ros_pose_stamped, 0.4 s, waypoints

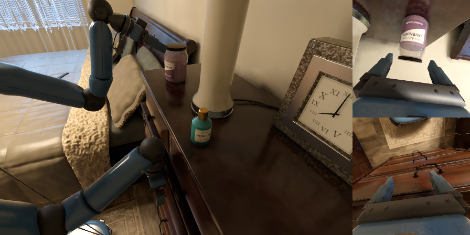R 553 -95 1012, 0 0 -100, 0 100 0, 94. L 680 243 1440, 84 4 -54, -4 100 0, 94. Camera 495 -454 1628, 28 74 -61, 94 -34 1
right_pose: {position: {x: 0.5531, y: -0.0951, z: 1.0122}, orientation: {x: 0.000, y: -1.000, z: 0.000, w: 0.001}}
right_gripper: {position: 0.0940}
left_pose: {position: {x: 0.6800, y: 0.2428, z: 1.4396}, orientation: {x: -0.019, y: 0.876, z: 0.011, w: 0.482}}
left_gripper: {position: 0.0940}

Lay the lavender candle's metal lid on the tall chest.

right_pose: {position: {x: 0.5531, y: -0.0952, z: 1.0123}, orientation: {x: 0.000, y: -1.000, z: 0.000, w: 0.000}}
left_pose: {position: {x: 0.7556, y: 0.2479, z: 1.4358}, orientation: {x: -0.020, y: 0.894, z: 0.010, w: 0.447}}
